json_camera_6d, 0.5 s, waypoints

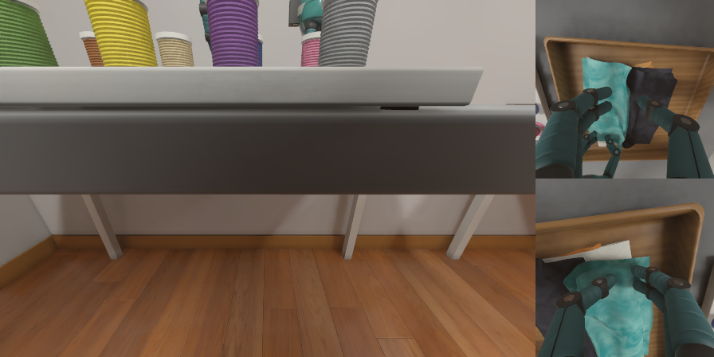R 82 -168 343, 0 92 39, -6 39 -92, 21, tips 0 -20 146, 12 17 147, -12 19 146. L -92 -267 363, 1 90 44, -1 -44 90, 35, tips 0 27 146, 12 -25 146, -12 -25 146. Base. Head 0 23. Camera 3, 0 -92 -39
{"right": {"position": [0.082, -0.168, 0.343], "rotation": [0.998, 0.022, -0.058, -0.062, 0.385, -0.921], "gripper": 0.021, "thumb": [0.000, -0.020, 0.146], "index": [0.012, 0.017, 0.147], "middle": [-0.012, 0.019, 0.146]}, "left": {"position": [-0.092, -0.267, 0.363], "rotation": [-1.000, 0.010, -0.003, -0.007, -0.436, 0.900], "gripper": 0.035, "thumb": [0.000, 0.027, 0.146], "index": [0.012, -0.025, 0.146], "middle": [-0.012, -0.025, 0.146]}, "base": [0.000, 0.000, 0.000], "head": [0.002, 0.400]}

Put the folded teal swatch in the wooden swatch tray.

{"right": {"position": [0.082, -0.164, 0.338], "rotation": [0.998, 0.022, -0.059, -0.063, 0.378, -0.924], "gripper": 0.000, "thumb": [0.000, -0.002, 0.139], "index": [0.012, 0.003, 0.142], "middle": [-0.012, 0.005, 0.142]}, "left": {"position": [-0.092, -0.267, 0.363], "rotation": [-1.000, 0.010, -0.003, -0.007, -0.436, 0.900], "gripper": 0.035, "thumb": [0.000, 0.027, 0.145], "index": [0.012, -0.026, 0.146], "middle": [-0.012, -0.026, 0.146]}, "base": [0.000, 0.000, 0.000], "head": [0.001, 0.400]}
